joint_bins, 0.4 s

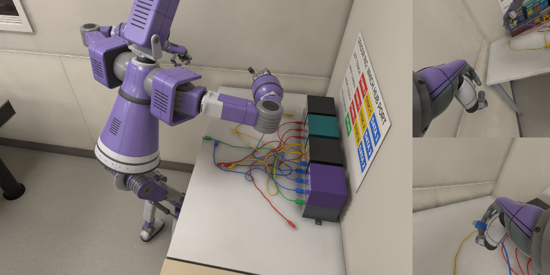R joints 96 68 -83 111 -129 55 -100, 546 -263 139, 11 30 -95, 94 -34 1, 5, tips 17 33 107, 18 61 108, 6 44 63, -10 43 56. L joints 105 81 -89 133 70 -41 22, 429 187 188, 14 -12 -98, -77 61 -19, 7, tips 17 -31 106, 18 -63 108, 6 -43 74, -10 -40 66. Torso joints 468. Base. Camera -550 -877 1041, 53 49 -69, 67 -75 -3

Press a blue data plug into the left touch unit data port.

128 128 128 126 129 126 127 0 128 128 128 128 128 128 128 128 128 128 128 128 128 126 128 128 127 127 130 19 128 128 128 128 128 128 128 128 128 128 128 128 128 132 120 128
